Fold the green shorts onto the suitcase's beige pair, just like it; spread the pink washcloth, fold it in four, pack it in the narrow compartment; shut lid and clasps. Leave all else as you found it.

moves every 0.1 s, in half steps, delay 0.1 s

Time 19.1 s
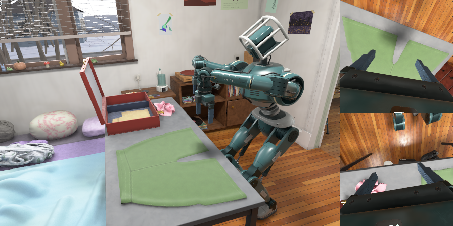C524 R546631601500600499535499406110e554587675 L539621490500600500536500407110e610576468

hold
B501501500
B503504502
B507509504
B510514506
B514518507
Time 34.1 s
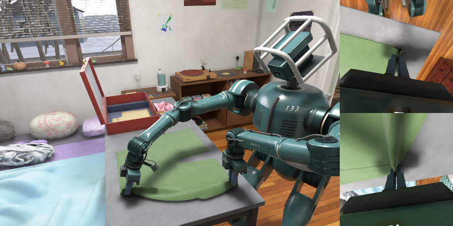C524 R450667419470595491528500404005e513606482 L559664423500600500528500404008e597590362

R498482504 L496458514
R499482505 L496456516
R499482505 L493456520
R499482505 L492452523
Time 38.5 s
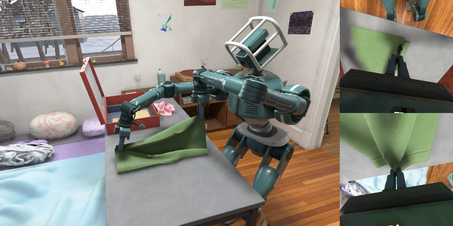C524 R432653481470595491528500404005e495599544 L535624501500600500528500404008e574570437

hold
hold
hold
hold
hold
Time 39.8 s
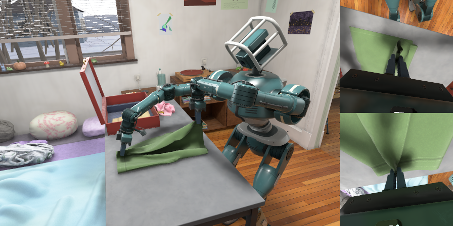C524 R432664483470595491528500404005e494604547 L533636508500600500528500404008e569576443

R500514512 L497516511
R497508511500500500510 L499510505
R496504514 L499504503
R496504516500500500521
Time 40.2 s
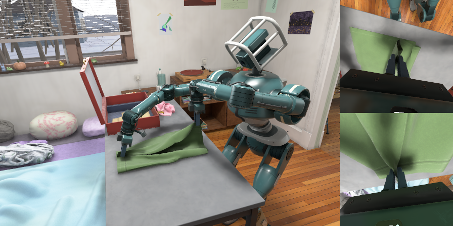C524 R431667486470595491527500404012e493605549 L532640511500600500528500404008e567578445

R496500516
R496500516500500500520
R496500514
R497500511
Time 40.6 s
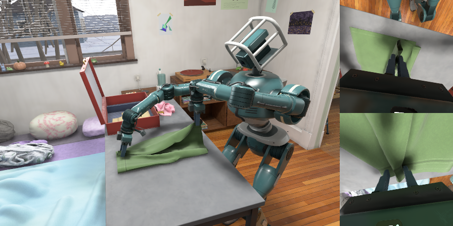C524 R430667490470595491527500404042e493605553 L532640511500600500528500404008e567578446

hold
hold
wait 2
R497500506
R494502513
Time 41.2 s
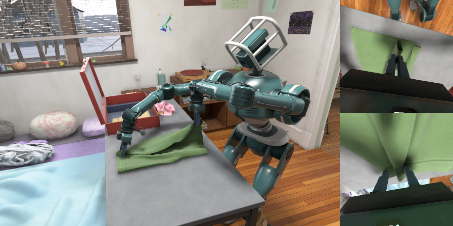C524 R430667491470595491527500404044e493605554 L532640511500600500528500404008e567578446

R494504517
R494502517
R492502518
R493500520
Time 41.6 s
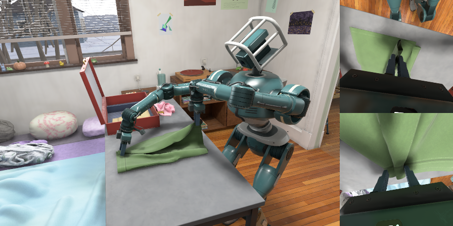C524 R429668494470595491527500404044e493605556 L532640511500600500528500404008e567578446

R492500523
R492500523
R492500523
R492502523
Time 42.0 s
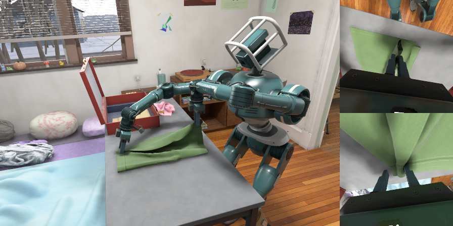C524 R427668498470595491527500404044e492605559 L532640511500600500528500404008e567578446

R494500522
R495500524
R493500525
R495500524
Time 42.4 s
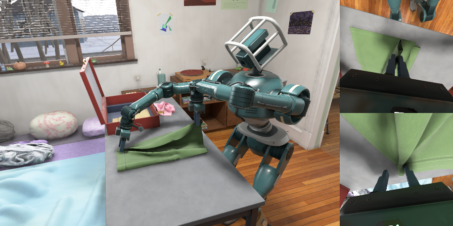C524 R426668503470595491527500404044e492605563 L532640511500600500528500404008e567578445

R498494524
R499486523
R500478525
R504474523
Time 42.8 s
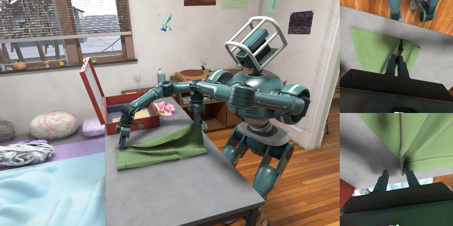C524 R425667508470595491527500404044e492604568 L532640511500600500528500404008e567578446

R503482517
hold
R500500500
hold
